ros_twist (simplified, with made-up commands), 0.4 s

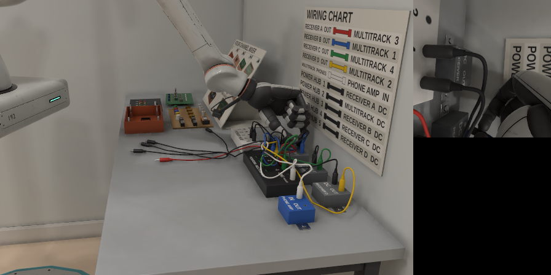R 808 282 59, 63 -44 -64, 59 81 2, 0, tips 25 53 155, 26 78 157, 9 64 89, -14 61 80, -31 60 72. Base. Camera 754 -726 422, -20 92 -34, 98 21 0

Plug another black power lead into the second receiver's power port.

twist: {linear: {x: 0.007, y: -0.015, z: 0.000}, angular: {x: 0.00, y: 0.00, z: 0.00}}
gripper: {position: 0.000}
thumb: {thumb_x: 0.000, thumb_y: 0.000, thumb_z: 0.000}
index: {index_x: 0.000, index_y: 0.000, index_z: 0.000}
middle: {middle_x: 0.000, middle_y: 0.000, middle_z: 0.000}
ring: {ring_x: 0.000, ring_y: 0.000, ring_z: 0.000}
little: {little_x: 0.000, little_y: 0.000, little_z: 0.000}
cmd_vel: {linear: {x: 0.000, y: 0.000}, angular: {z: 0.000}}
